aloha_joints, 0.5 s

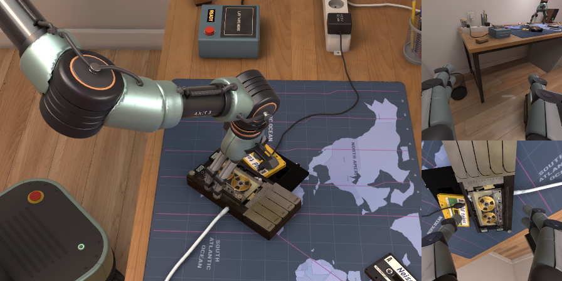R joints -25 72 83 87 -66 165, 329 -563 78, -1 19 -98, -100 -5 0, 108, tips 0 -63 146, 12 62 147, -12 62 146. L joints 28 32 23 102 -94 -37, 503 355 78, 33 -90 -28, -94 -33 -4, 126, tips 0 75 145, 12 -74 147, -12 -74 147. Torso joints 757. Camera -250 -1206 1137, 42 52 -75, 75 -66 -4
[0.481, 0.556, 0.394, 1.777, -1.637, -0.640, 1.00, 0.000, 0.075, 0.145, 0.012, -0.074, 0.147, -0.012, -0.074, 0.147, -0.432, 1.265, 1.454, 1.522, -1.149, 2.883, 0.85, 0.000, -0.063, 0.146, 0.012, 0.062, 0.147, -0.012, 0.062, 0.146, 0.757]

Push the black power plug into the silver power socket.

[0.485, 0.555, 0.386, 1.775, -1.638, -0.644, 1.00, 0.000, 0.075, 0.145, 0.012, -0.074, 0.147, -0.012, -0.074, 0.147, -0.300, 1.156, 1.485, 1.331, -1.269, 2.847, 0.66, 0.000, -0.051, 0.146, 0.012, 0.049, 0.147, -0.012, 0.048, 0.146, 0.757]
